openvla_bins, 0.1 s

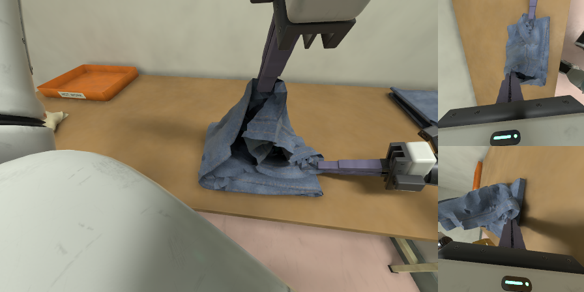R 289 58 403, -79 7 62, 52 61 60, 3. L 80 -111 251, 6 26 96, -1 97 -26, 3. Base. Head 35 48. Camera 1180, 0 -67 -74

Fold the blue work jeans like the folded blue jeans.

130 128 127 128 128 128 8 124 125 129 126 131 125 0 128 128 128 128 128
